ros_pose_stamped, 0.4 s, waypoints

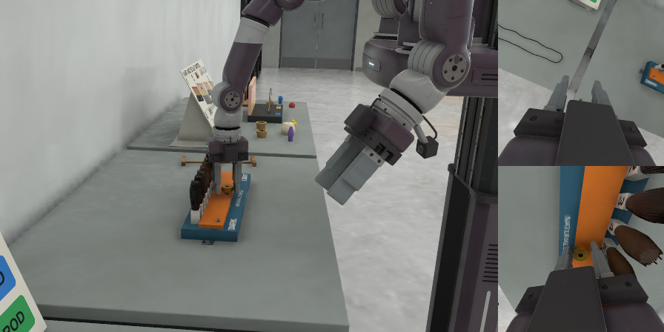R 462 3 51, -1 -1 -100, 94 34 -1, 38. L 254 486 234, 60 15 -79, 26 -97 1, 46. Base. Camera 327 1191 474, 7 -95 -29, -100 -8 3
right_pose: {position: {x: 0.4620, y: 0.0026, z: 0.0509}, orientation: {x: -0.574, y: -0.819, z: 0.005, w: 0.002}}
right_gripper: {position: 0.0379}
left_pose: {position: {x: 0.2542, y: 0.4858, z: 0.2335}, orientation: {x: -0.937, y: -0.124, z: -0.325, w: 0.039}}
left_gripper: {position: 0.0464}
base: {forward: 0.0000, left: 0.0000, turn_left: 0.000}

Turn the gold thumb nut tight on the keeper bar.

right_pose: {position: {x: 0.4630, y: 0.0025, z: 0.0510}, orientation: {x: -0.532, y: -0.847, z: 0.002, w: 0.004}}
right_gripper: {position: 0.0149}
left_pose: {position: {x: 0.2543, y: 0.4855, z: 0.2336}, orientation: {x: -0.936, y: -0.123, z: -0.326, w: 0.040}}
base: {forward: 0.0000, left: -0.0001, turn_left: 0.000}
